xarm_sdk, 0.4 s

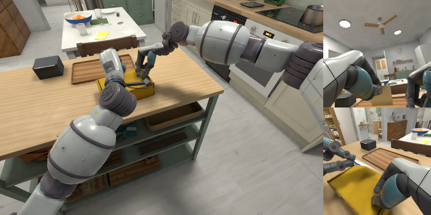R 825 -201 94, -25 51 -82, 90 43 -1, 0, tips 21 44 154, 24 71 155, 9 55 93. L 813 -109 182, 80 -29 -52, -59 -24 -77, 0, tips 21 -48 153, 25 -63 155, 9 -56 78. Base. Camera 216 -33 515, 63 -28 -72, -41 -91 0
right.set_servo_cartesian([825.1, -201.3, 93.7, -179.5, -34.8, 114.9])
right.set_gripper_position(0)
right.move_thumb(21.1, 44.0, 153.7)
right.move_index(24.3, 70.5, 154.8)
right.move_middle(8.7, 54.6, 93.1)
left.set_servo_cartesian([813.4, -108.9, 182.0, -124.1, -21.6, -96.0])
left.set_gripper_position(0)
left.move_thumb(20.8, -47.9, 153.2)
left.move_index(25.3, -63.3, 154.7)
left.move_middle(8.8, -55.9, 78.5)
base.move(0.0, 0.0, 0.0)

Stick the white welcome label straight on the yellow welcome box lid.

right.set_servo_cartesian([825.3, -201.7, 89.8, -179.6, -34.8, 115.0])
right.set_gripper_position(2)
right.move_thumb(18.1, 45.1, 152.8)
right.move_index(24.5, 71.1, 154.7)
right.move_middle(8.7, 54.6, 93.3)
left.set_servo_cartesian([819.4, -108.2, 185.3, -123.0, -21.4, -96.4])
left.move_thumb(22.2, -55.4, 150.9)
left.move_index(25.6, -57.4, 153.0)
left.move_middle(8.8, -55.7, 78.2)
base.move(0.1, -0.1, 0.0)
